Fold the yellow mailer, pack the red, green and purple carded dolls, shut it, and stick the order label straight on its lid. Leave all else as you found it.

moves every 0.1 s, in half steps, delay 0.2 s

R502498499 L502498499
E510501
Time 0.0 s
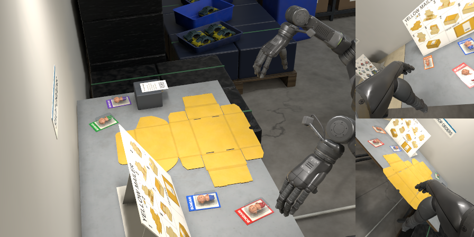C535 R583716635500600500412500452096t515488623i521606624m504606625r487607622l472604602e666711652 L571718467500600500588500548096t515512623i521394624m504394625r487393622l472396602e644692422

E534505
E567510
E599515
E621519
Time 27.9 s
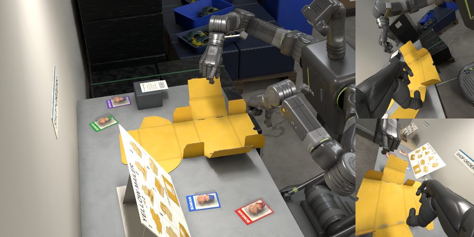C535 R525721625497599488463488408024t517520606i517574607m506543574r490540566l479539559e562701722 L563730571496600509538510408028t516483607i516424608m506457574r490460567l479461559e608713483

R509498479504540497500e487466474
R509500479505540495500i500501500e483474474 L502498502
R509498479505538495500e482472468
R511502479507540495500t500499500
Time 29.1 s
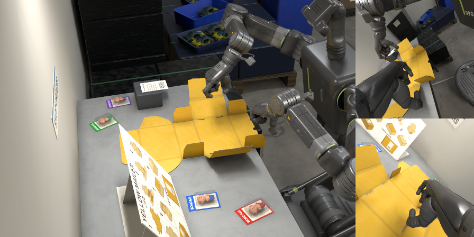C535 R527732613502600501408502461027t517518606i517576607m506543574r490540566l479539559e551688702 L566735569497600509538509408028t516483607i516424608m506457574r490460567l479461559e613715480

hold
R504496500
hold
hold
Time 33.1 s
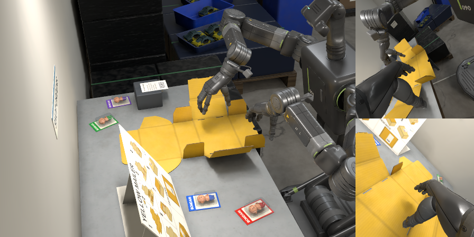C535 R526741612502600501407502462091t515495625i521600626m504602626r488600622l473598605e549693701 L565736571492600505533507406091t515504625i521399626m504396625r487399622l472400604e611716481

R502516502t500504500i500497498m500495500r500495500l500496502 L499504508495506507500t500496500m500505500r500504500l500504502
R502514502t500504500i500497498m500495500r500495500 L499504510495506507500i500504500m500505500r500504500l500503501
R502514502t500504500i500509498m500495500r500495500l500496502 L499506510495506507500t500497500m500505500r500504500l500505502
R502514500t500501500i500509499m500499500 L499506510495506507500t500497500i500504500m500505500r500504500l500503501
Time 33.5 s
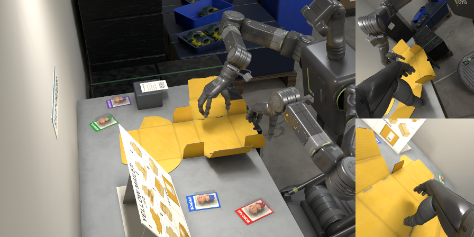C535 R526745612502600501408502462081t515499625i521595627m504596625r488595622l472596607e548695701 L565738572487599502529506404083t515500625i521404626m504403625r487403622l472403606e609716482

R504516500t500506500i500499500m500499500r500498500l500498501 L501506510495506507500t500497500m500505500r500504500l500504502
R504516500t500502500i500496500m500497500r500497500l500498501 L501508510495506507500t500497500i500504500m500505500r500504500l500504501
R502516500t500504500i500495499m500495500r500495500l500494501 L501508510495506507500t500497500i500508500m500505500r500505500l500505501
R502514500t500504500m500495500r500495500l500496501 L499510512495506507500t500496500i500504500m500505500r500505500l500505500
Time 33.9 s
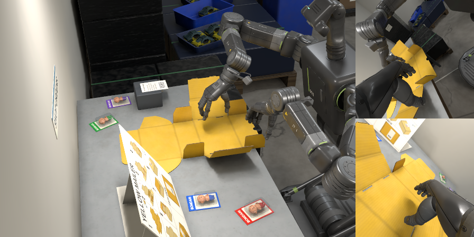C535 R526748612502600501407502462077t515503625i521597627m504592625r488590621l472592608e548697701 L564739574482598499525504403074t515497625i521408626m504409625r488408622l472408608e606716483

R502514500i500498498m500495500r500495500l500495500e500502502 L498510514497506508500i500507500m500505500r500505500l500504500
R502514500t500503500i500495499m500495500 L496514516497506508500t500496500m500505500r500505500l500504500
R502516500t500503500i500491500m500496500 L496516518495504505500t500492500i501503500m500505500r500505500l500504500
R502518500t500503500i500501500m500499500l500501500 L496520520496504503500t500496500i501504500m500505500r500505500l500504500
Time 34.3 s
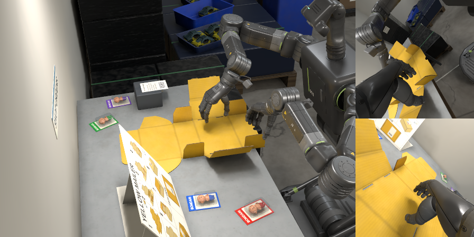C535 R526752612502600501408502462066t515508625i521592626m504587625r488585621l472587609e548698701 L563742576476597497520502402064t515493625i520414626m504415625r488414622l472415609e604717485

R502514502t500499500i500501500m500499500l500501500 L496520520t500492500i500504500m500505500r500505500l500504500
R502514502t500501500i500498500 L496522520t500496500i500505500m500505500r500505500l500504500
R502514500i500498500l500499500 L496524518500500502500i500506500m500505500r500505500l500505500
R502516500i500497500 L496524516t500496500i500506500m500505500r500505500l500505500
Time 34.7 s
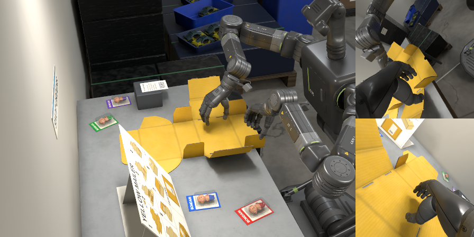C535 R526755612502600501408502462060t515511625i521589626m504583625r488583621l472586609e547700700 L562746580474596495517500402052t515487625i521420626m504421625r488420622l472420609e600719487

R502516500i500497500 L499526510t500495500i500507500m500505500r500505500l500505500
R502514500i500498500 L499526506t500494500i500506500m500505500r500505500l500504500
R502514500i500502500 L501528504t500495500i500506500m500505500r500505500l500504500
R502514500t500507499i500499499m500498499 L502528502t499495500i500505500m500505500r500505500l500504500
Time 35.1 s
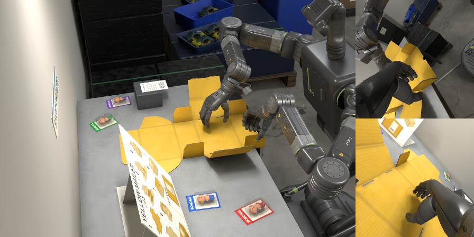C535 R526759612502600501407502462058t515511625i521585626m504583626r488583621l472585609e547702700 L561751583473596495517500402039t515481625i521427626m504428625r488427622l472426609e598722489

R502518500t499500500m500499500 L502520500t499494500i500505500m500505500r500505500l500505500
R502524500t500499500m500501500l500501500 L502508500t500494500i500505500m500505500r500505500l500505500
R502524502i500499500m500501500 Lt500494500i500505500m500505500r500505500l500505500
R502518502 Lt500497499i500503499m500501499r500506500l501505500
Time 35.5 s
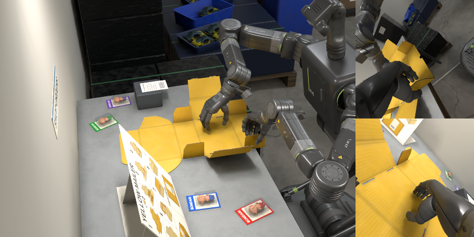C535 R526763612502600501408502462053t515515624i521583625m504582625r488583621l472584609e547704700 L561757583473596495517500402027t515475625i521434626m504434626r488433622l472431609e599726489

R502514500l501500500e498504498 Lt500492498i500506498m500502499r500508500l501507500
R502518500500502500500e498504498 Lt500496500i500505500m500504500r500503500l500503500e500492498
R504520502m500501501 Lt500497500r500506500l500505500
Lt500498501i500503501m500504501r500506500l500505500
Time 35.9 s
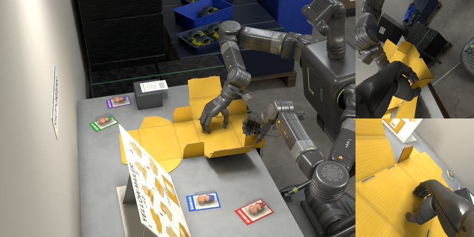C535 R526766612501600501407501462055t515512624i521582625m504582625r488583621l472585609e546706700 L561757583473596495517500402016t515469624i521439625m504437625r488440622l473438609e599726489

Ri501501501 Lt500496500i500506500m500505500
Lt500496500i500506500m500505500r500504499l500505500
Ri501502501m500502501 Lt500495500i500505500m500506500
R504520502 Lt500498500i500503499m500501500r500503500l500504500
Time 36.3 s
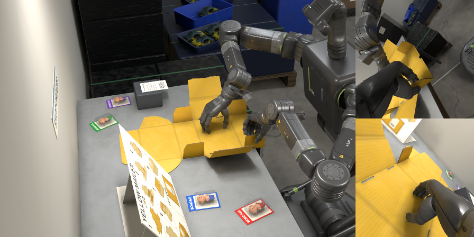C535 R526766612500600500407500463055t515511624i521581625m504581625r488583621l473585609e546706700 L561757583473596495517500402007t515465625i521444626m504443626r488447622l472444609e599725489

Lt501492497i499505498m500501499r500504500l500504500
Ri501503501m500503501 Lt501485494i499508496m500502498
Lt502481493i499507497m500503498
Rt501501500 Lt502481493i500506497r501503499
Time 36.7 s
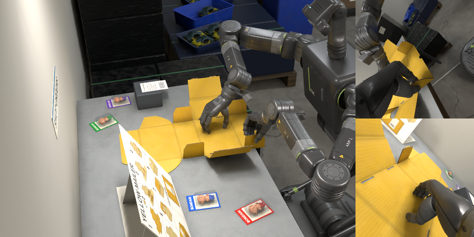C535 R526766612500600500407500463055t515511624i521581625m504581625r488583621l473585609e546706700 L561757583473596495517500402001t515464625i521449626m504447625r487450622l472449609e599725489

R504520502i501504500 L498496500t502480493i500508497m500503499l501501500
Rm499503501
Lt502481493i499508497
Ri501504500m499503501
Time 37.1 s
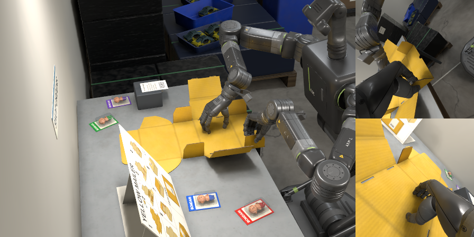C535 R526766612499600500407499463055t515511624i521581626m504582625r488583621l473585609e546706700 L561757583473596495517500402000t515463625i522450625m504449624r488450622l472451609e599725489

hold
Ri501504500 L496496500501500494500
L488490499504500480500
Rt502501501i501504501 L480486498506500468500
L474484495507500463500
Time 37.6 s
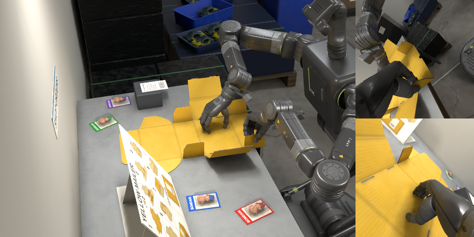C535 R526766612500600500407500463056t515511624i521582625m504582625r488583621l473585609e546706700 L561757583476597496517500401000t515463625i521450625m504449624r488451622l473451609e599725489

Rm500504502 L472484495507500461500
L470486494507500459500
Rm500503501 L470486496507500459500
Rt501499500i501503500 L470486496507500461500
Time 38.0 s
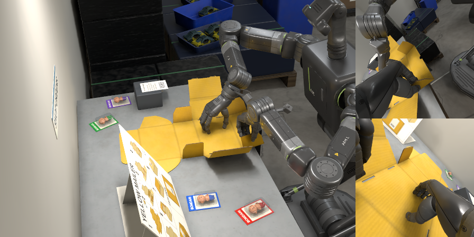C535 R526766612500600500407500463055t515512625i521583626m504583625r488583621l473585609e546706700 L557755582502600501517500401000t515463625i521450625m504449624r488451622l473451609e595724492

L470488496507500461500
L470492496507498461500i499506497m500501499r500503498
Rt500498500 L470494496507498461500
Ri501502500m499502501 L472498497505500460500
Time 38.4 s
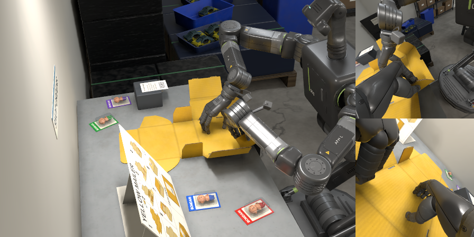C535 R526766612500600500407500463055t516513625i521583626m504583625r488583621l473585609e546706700 L552753581530595506517501401000t515464625i521451625m504449624r488450622l473451609e588725497

Rt499497500i501502499 L470500496505500460500
Ri501501499 L470502496505498458500
Rt498497500m500501501 L470506496506498465500
Rt498496500i499498500 L470508496503500478500e476502529
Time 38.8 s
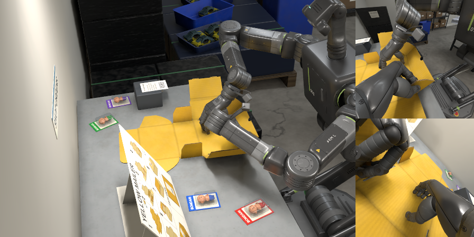C535 R526766611500600500407500463056t516513625i522585625m504583625r488583621l473585609e546706700 L547753580556582510517500401000t515464625i521451625m504449624r487450622l473451610e582728504

L470510496e481496522
L468514496e486496518
Ri500499500 L470518496
Rt497496499m500501501 L474522495
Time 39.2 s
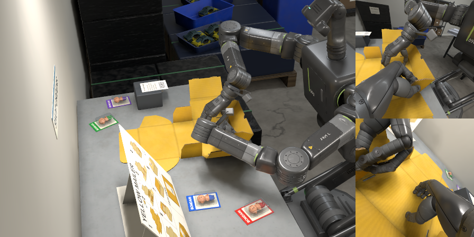C535 R526766611500600500407500463056t516513624i521583625m504583625r488583621l473585609e546706700 L542754580567573512517501401000t516464625i521451625m504449624r487450622l473451610e577729511

Ri500499500 L482524496t499480492i500505498
Rt496495500i500498501m500500502
L498512500
hold
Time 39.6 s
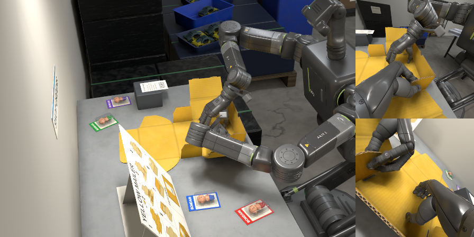C535 R526766611500600500407500463057t515511624i521583625m504583625r488583621l473585609e546706700 L537757579567573512517501401000t517463625i521451625m504449624r487450622l473451609e575729514

hold
R506480503503502494500t499499500m500499501r500499500l500499500
R506438501503504492500t500504500m500499500r500498500l500498500 Lt497480492i499504498r501504498
R506402499503504492500t502513499i500495499m500496498e505440493
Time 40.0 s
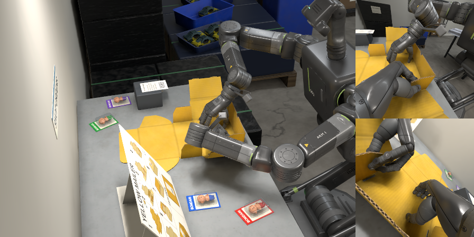C535 R526766612500600500407500463059t514509624i521583626m504583626r488583621l473585609e546706700 L537757579567573512517501401000t517463625i521451625m504449624r487450622l473451609e574729515

R518396500505504489500t502513499m500496498r499496500l500496500e507434493
R538408505506502485500t501500500i500498500m500498500r499498500l500498500e509442493
R555430509506500481500t500499500i500499500r500495500l500495500
R573468513506500485500t500505500i500496500m500498500
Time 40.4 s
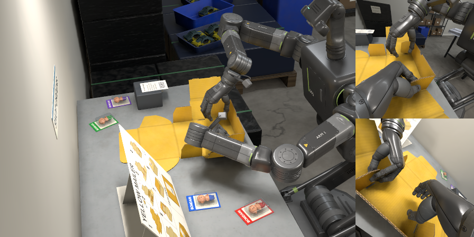C535 R528748612506600503406507466043t515520624i521578625m504579624r487580622l473582609e547697699 L537757579567573512517501401000t517463625i521451625m504449624r487450622l473451609e574729515

R581506512503500490500t500503500i500495500m500496500r500496500l500496500
R558550507503500494500t500503501i500496500m500495500r500496500l500497500
R520582502t500502500i500495500m500493500r500495500l500495500e489538495 Lt496480492m500502499
R496598498t500503500i500495500m500495500r500495500l500495500e487550494
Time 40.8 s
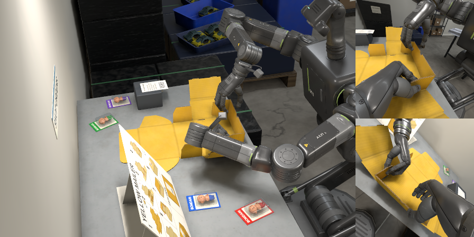C535 R543744614515599505407516466039t515521624i521574625m504576625r488576622l473577609e548691699 L537757579567573512517501401000t517463625i521451625m504449624r487450622l473451609e574729515

R490596497t500504500i500495500m500495500r500495500l500495500e489552495
R492568497500500496500m500496500r500496500
R496540500503500492500t500501500i500499500m500499500l500498500
R498520498503500490500t500506498i500496499m500498499
